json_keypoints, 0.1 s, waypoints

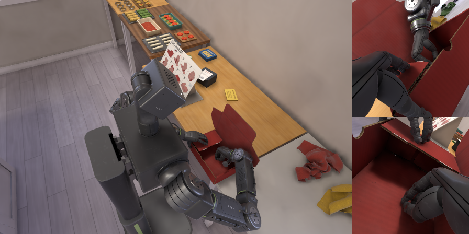R 414 0 835, -20 9 -97, 11 99 7, 0, tips 12 35 101, 19 41 105, 3 39 103, -10 39 100, -23 44 92. L 340 94 891, 41 -23 -88, -77 43 -47, 81, tips 13 9 103, 18 -88 105, 3 -90 105, -10 -90 102, -23 -88 86. Base. Camera -66 -405 1884, 30 57 -77, 89 -46 1
{"right": {"points": [438.4, -10.7, 951.5, 412.8, -9.4, 833.9, 414.9, 10.4, 835.3], "thumb": [11.9, 35.2, 100.9], "index": [18.8, 40.9, 104.7], "middle": [2.9, 38.5, 102.8], "ring": [-9.8, 39.0, 99.9], "little": [-22.8, 44.0, 91.9]}, "left": {"points": [290.6, 120.8, 997.2, 301.6, 115.1, 867.6, 379.1, 72.0, 915.2], "thumb": [12.9, 8.6, 102.8], "index": [17.5, -87.9, 104.6], "middle": [3.0, -89.5, 104.7], "ring": [-10.3, -90.3, 101.8], "little": [-23.5, -87.9, 85.7]}, "base": [0.0, 0.0, 0.000]}

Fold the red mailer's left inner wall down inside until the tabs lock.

{"right": {"points": [437.2, -13.2, 941.5, 410.2, -12.8, 824.1, 412.4, 7.4, 825.5], "thumb": [10.7, 34.6, 101.4], "index": [18.7, 39.9, 104.8], "middle": [1.8, 42.1, 106.0], "ring": [-10.8, 42.5, 102.0], "little": [-22.8, 44.1, 91.9]}, "left": {"points": [291.0, 120.8, 995.8, 302.7, 114.0, 866.4, 380.0, 72.3, 914.4], "thumb": [11.9, 6.5, 103.7], "index": [17.5, -89.8, 104.1], "middle": [4.0, -89.6, 105.7], "ring": [-10.2, -89.6, 101.9], "little": [-23.1, -86.6, 86.5]}, "base": [-0.3, 0.2, 0.000]}
